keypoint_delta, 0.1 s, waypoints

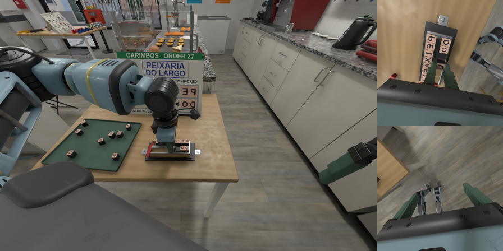R 308 228 71, 0 100 0, 91 0 -41, 110. L -63 375 270, 0 100 1, -1 1 -100, 19. Base. Camera 443, 0 71 70, 100 0 0

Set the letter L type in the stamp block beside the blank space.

R500500500500499502500500502 L501500500498500506498500494 B500500500
